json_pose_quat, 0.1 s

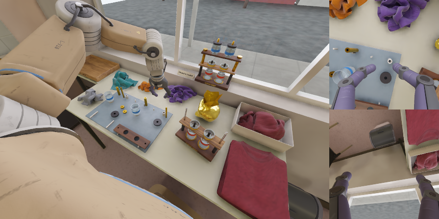R 460 -431 370, 40 -10 -91, 26 97 0, 126, tips 0 -74 146, 0 74 147. L 499 370 163, 23 9 -97, 34 -94 -1, 33, tips 0 25 146, 0 -24 147. Base. Head 36 48. Camera 91 46 626, 54 39 -74, 59 -81 0
{"right": {"position": [0.460, -0.431, 0.370], "rotation": [0.208, 0.127, 0.970, -0.025], "gripper": 0.126, "thumb": [0.000, -0.074, 0.146], "index": [0.000, 0.074, 0.147]}, "left": {"position": [0.499, 0.370, 0.163], "rotation": [0.025, -0.977, -0.170, -0.123], "gripper": 0.033, "thumb": [0.000, 0.025, 0.146], "index": [0.000, -0.024, 0.147]}, "base": [0.000, 0.000, 0.000], "head": [0.627, 0.837]}

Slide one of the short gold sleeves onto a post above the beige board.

{"right": {"position": [0.460, -0.431, 0.371], "rotation": [0.208, 0.127, 0.969, -0.026]}, "left": {"position": [0.500, 0.422, 0.139], "rotation": [0.024, -0.975, -0.186, -0.117]}, "head": [0.626, 0.837]}
